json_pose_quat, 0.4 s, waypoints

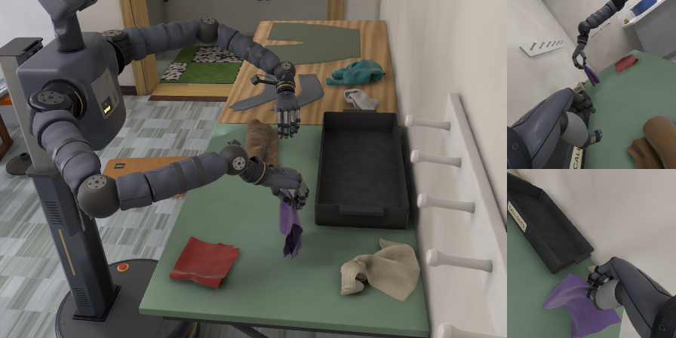R 676 -228 168, 20 8 -98, 89 39 21, 0, tips 15 44 122, 22 59 125, 3 59 125, -13 56 122, -28 57 109. L 607 181 133, 2 -38 -93, -16 91 -37, 34, tips 15 -23 125, 21 -72 126, 4 -72 126, -13 -72 122, -27 -74 109. Base. Camera 801 -1345 1019, -16 82 -55, 99 15 -6
{"right": {"position": [0.676, -0.228, 0.168], "rotation": [0.062, 0.543, 0.833, 0.089], "gripper": 0.000, "thumb": [0.015, 0.044, 0.122], "index": [0.022, 0.059, 0.125], "middle": [0.003, 0.059, 0.125], "ring": [-0.013, 0.056, 0.122], "little": [-0.028, 0.057, 0.109]}, "left": {"position": [0.607, 0.181, 0.133], "rotation": [0.007, 0.081, -0.978, 0.192], "gripper": 0.034, "thumb": [0.015, -0.023, 0.125], "index": [0.021, -0.072, 0.126], "middle": [0.004, -0.072, 0.126], "ring": [-0.013, -0.072, 0.122], "little": [-0.027, -0.074, 0.109]}, "base": [0.000, 0.000, 0.000]}

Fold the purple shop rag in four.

{"right": {"position": [0.715, -0.265, 0.164], "rotation": [0.087, 0.639, 0.758, 0.099], "thumb": [0.020, 0.073, 0.105], "index": [0.020, 0.040, 0.116], "middle": [0.004, 0.049, 0.120], "ring": [-0.012, 0.055, 0.122]}, "left": {"thumb": [0.015, -0.022, 0.125], "middle": [0.004, -0.071, 0.126]}}
